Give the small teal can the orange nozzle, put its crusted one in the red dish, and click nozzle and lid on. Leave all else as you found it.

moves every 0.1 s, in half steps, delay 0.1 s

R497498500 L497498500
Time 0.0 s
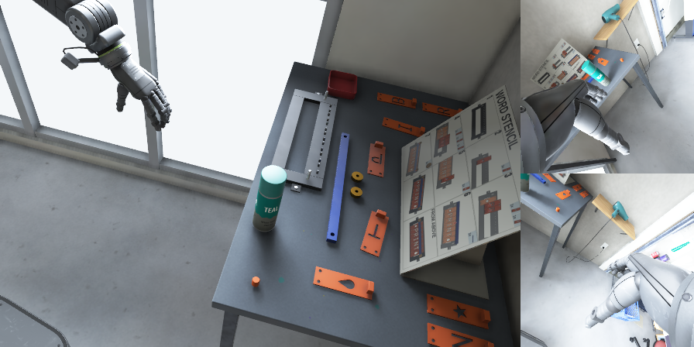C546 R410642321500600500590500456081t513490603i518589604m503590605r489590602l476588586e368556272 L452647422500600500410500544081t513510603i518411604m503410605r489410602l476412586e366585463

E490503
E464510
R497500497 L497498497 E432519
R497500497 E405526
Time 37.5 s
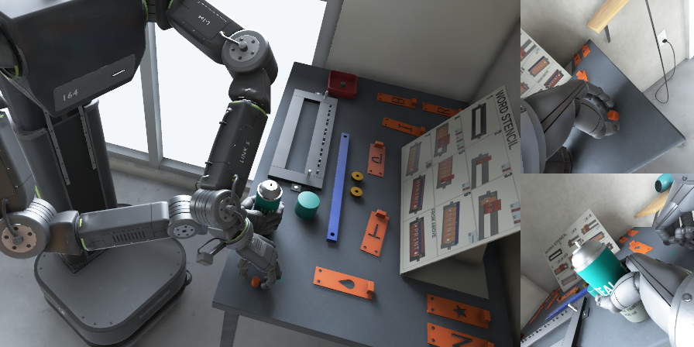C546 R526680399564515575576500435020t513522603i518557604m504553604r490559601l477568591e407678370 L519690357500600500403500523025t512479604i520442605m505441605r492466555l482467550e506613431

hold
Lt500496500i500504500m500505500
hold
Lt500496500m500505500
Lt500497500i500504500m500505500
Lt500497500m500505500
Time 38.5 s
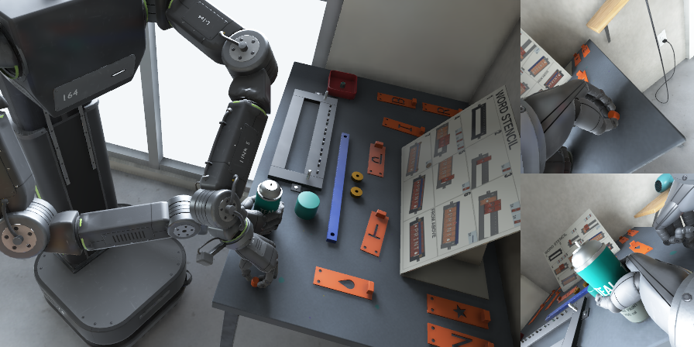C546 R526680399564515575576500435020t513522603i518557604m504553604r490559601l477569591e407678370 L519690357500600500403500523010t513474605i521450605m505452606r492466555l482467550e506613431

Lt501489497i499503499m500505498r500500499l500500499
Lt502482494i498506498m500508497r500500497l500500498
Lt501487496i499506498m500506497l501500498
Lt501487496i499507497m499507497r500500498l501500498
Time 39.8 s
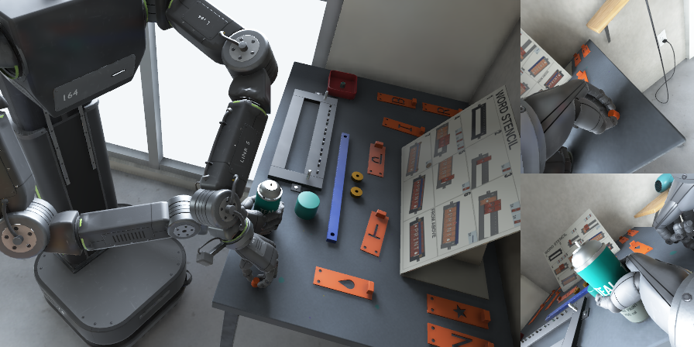C546 R526680399564515575576500435020t513522603i518557604m504553604r490559601l477568591e407678370 L519690357500600500403500523006t513471604i520449605m504454605r492466548l482466544e506612431

L498410510500506500500m500506497
L501390522500514500500t501483494i498511496m500507497e527426539
L503380536500524500500r499499499e535412561
L503382550500536500500e542412579
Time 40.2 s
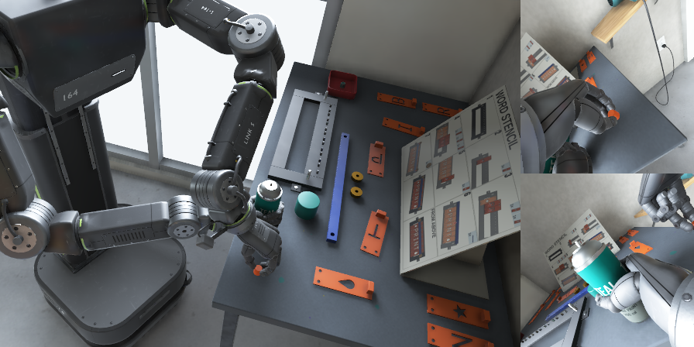C546 R526680399564515575576500435020t513522603i518557604m504553604r490559601l477568591e407678370 L519677358501600500403501526006t513471604i521450605m504454605r492465547l482465543e509604434

L505394560502544500500e544422595
L506412568502548502500e542438601
L506428570502548502500
Rt501527491r500494498l499497501 L506438570500550502500
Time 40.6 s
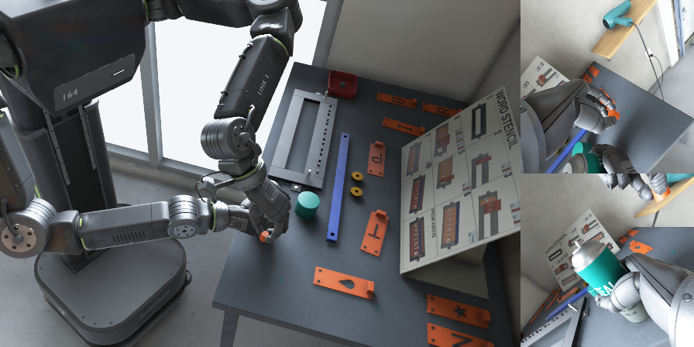C546 R526680399564515575576500435020t513522603i518557604m504553604r490559601l477569591e407677370 L520660367501600500411501546006t512470604i521450605m504454605r491464547l482465543e516591448

L506446568500550502500
L506450568500550500500
L506452568502550500500
L506456568502550500500i497512495m501504497
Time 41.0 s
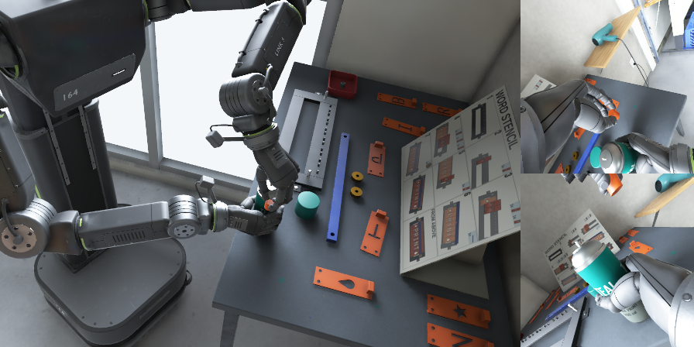C546 R526680399564515575576500435020t513522603i518557604m504553604r490559601l477569591e407677370 L521650378500600499428501569005t512470604i521449605m504456605r491464547l482465543e521586466

L504464568502550502500e510496598
L504486566500548502500e508508590
L503512560500544502500
L503536542500532500500
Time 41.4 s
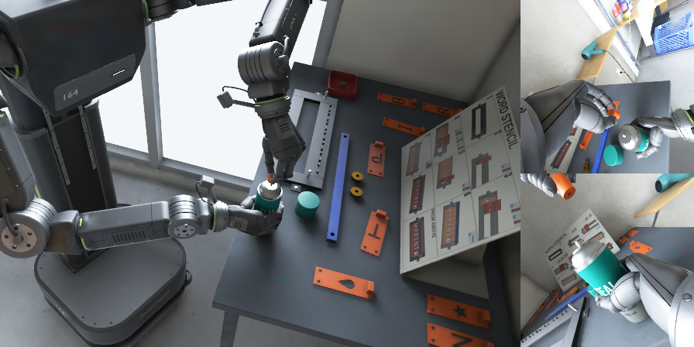C546 R526680399564515575576500435020t513522603i518557604m504553604r490559601l477569591e407677370 L522644389500600500449500586005t513470604i522449605m505455604r491464547l482465543e523585482

L503548524
L500538510
hold
hold
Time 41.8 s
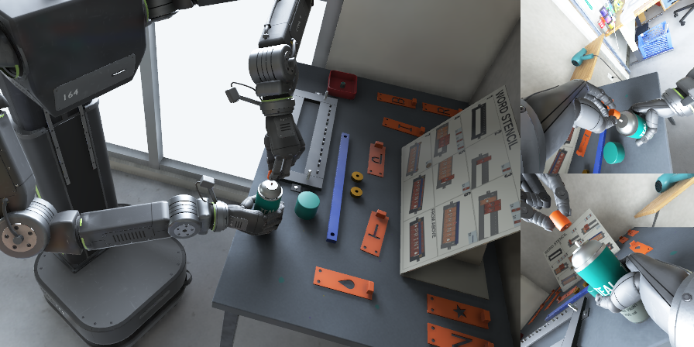C546 R526680399564516575576500435020t513522603i518557604m504553604r490559601l477569591e407678370 L523651394500600500462500592005t513470604i522449605m505455604r491464547l482465543e525589489

Li496513495m499504498
hold
hold
Rl501497500
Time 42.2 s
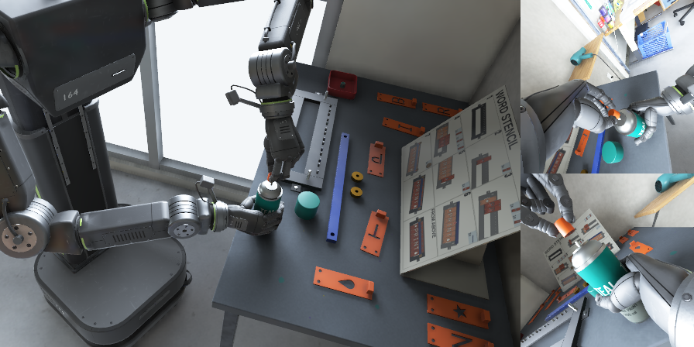C546 R526680399564515575576500435020t513522603i518557604m504553604r490559601l477569591e407678370 L523651394500600500462500592005t513470604i521449605m504455604r491464547l482465543e525590489

hold
L496498498
hold
hold
L498500500m501503499
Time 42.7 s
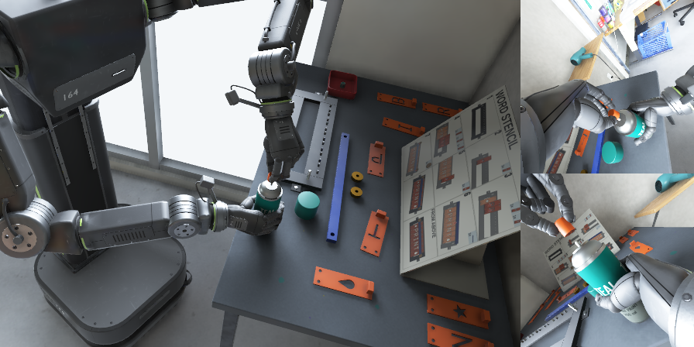C546 R526680399564515575576500435020t513522603i518557604m504553604r490559601l477569591e407678370 L522651394500600500462500592005t513470604i520449605m504455604r491464547l482465543e525590489

hold
hold
L502500504
L504502506
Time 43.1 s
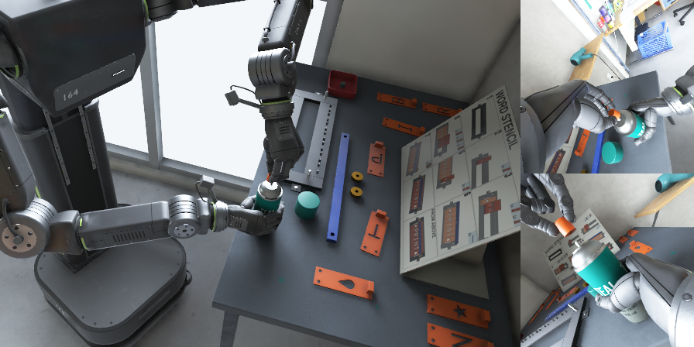C546 R526680399564515575576500435020t513522603i518557604m504553604r490559601l477569591e407678370 L522652394500600500462500592005t513470604i520449605m505455605r491464547l482465543e525590489

L504502506t501487495i497513495m500501499r500499500
Rm500498500 Lt500490496i498511496m500500501
hold
Lm500501500
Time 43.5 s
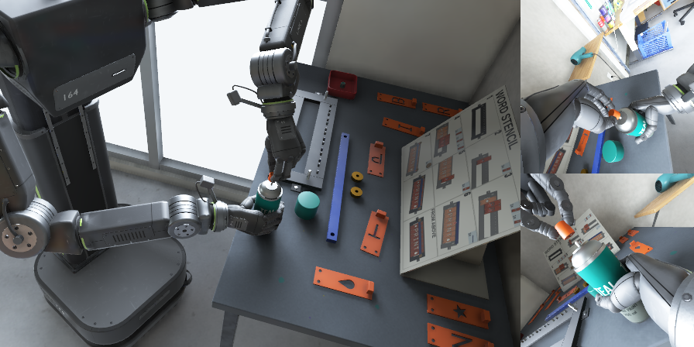C546 R526680399564515575576500435020t513522603i518557604m504553604r490559601l477569591e407678370 L523652395500600500462500592006t513470604i520449605m505455605r491464547l482465543e525590489

Lt502489496
hold
L500502500
L500508498
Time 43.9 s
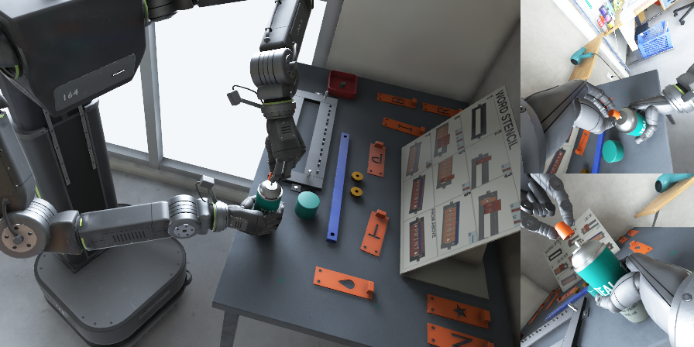C546 R526680399564515575576500435021t513522603i518557604m504553605r490559601l477569591e407678370 L523652395500600500462500592006t512470604i521449605m505454606r491464547l482465543e525590489

L500512498
L498514498i497512495m500503498
L498514500t502488496
L498514500i497512496
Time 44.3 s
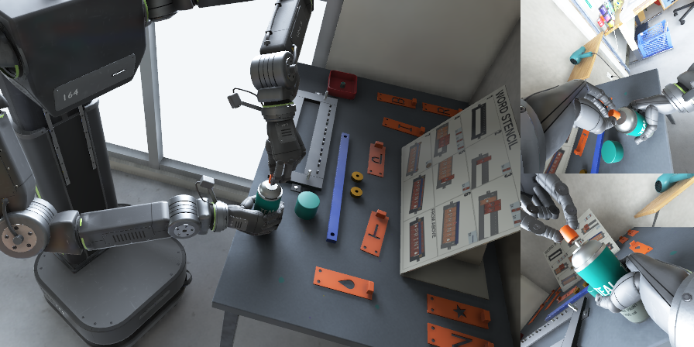C546 R526680399564515575576500435021t513522603i518557604m504553605r490559601l477569591e407678370 L524654395500600500462500592006t512470604i521449605m505454605r491464547l482465543e525591489

L498514500t502487495m500502499
L498516502t503485494i498512495m500503499
L498520502t503484494i498513495
L500522502
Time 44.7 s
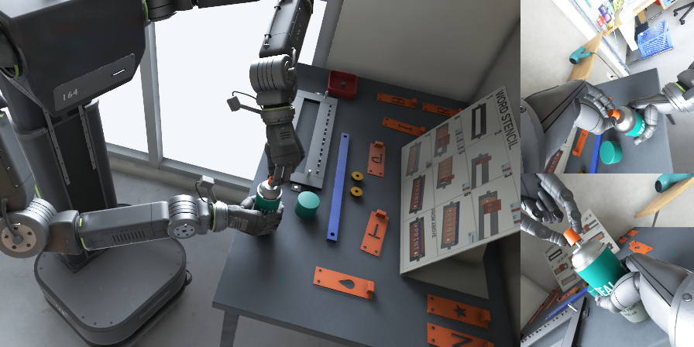C546 R526680399564515575576500435020t513522603i518557604m504553605r490559601l477569591e407678370 L523655394500600499462501592006t512470603i520449605m505455605r491464547l482465543e525592489

L500522502i497514495
hold
L500508502
L500502502
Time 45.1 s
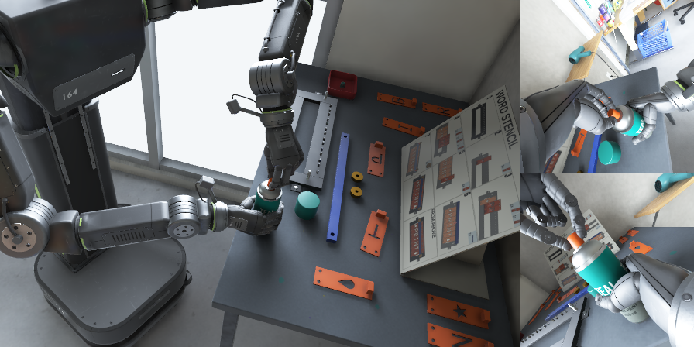C546 R526680399564515575576500435020t513522603i518557604m504553605r490559601l477569591e407677370 L523657394500600499462501592005t512470603i521450605m505455604r491464547l482465543e526593488

L500498502
Rm500497499l500497500
hold
hold
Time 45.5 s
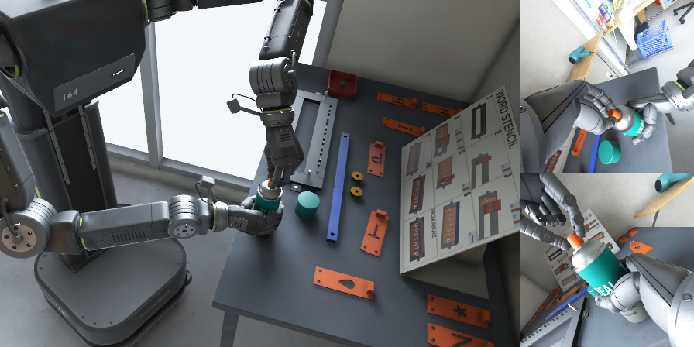C546 R526680399564515575576500435020t514522603i518557604m504553605r490559601l477568591e407678370 L523656395500600499462501592005t512470603i521450605m505455605r491464547l482465543e526593489

L498500500
L498498500e498490494
Le498490494
hold
L498498500
